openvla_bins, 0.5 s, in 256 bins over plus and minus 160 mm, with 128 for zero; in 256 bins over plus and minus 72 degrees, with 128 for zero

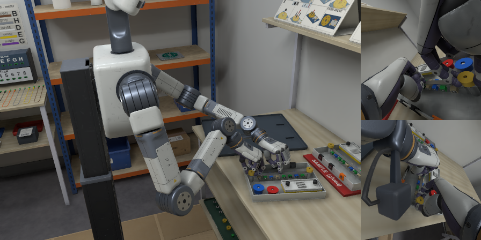R 273 199 1297, 6 90 44, 98 3 -19, 16, tips 15 32 124, 23 61 125, 7 64 126, -10 43 56, -22 42 51. L 389 196 1294, 34 94 -2, -46 18 87, 0, tips 21 -44 81, 18 -43 122, 6 -43 75, -10 -40 66, -22 -38 60. Base. Camera 814, -6 -90 -44

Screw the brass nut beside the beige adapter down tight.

128 128 128 129 142 134 0 128 128 128 128 128 128 128 128 128 128 128 128 128 128 128 128 128 128 128 128 128 0 128 128 128 129 129 128 128 128 128 128 128 128 128 128 128 128 128 128
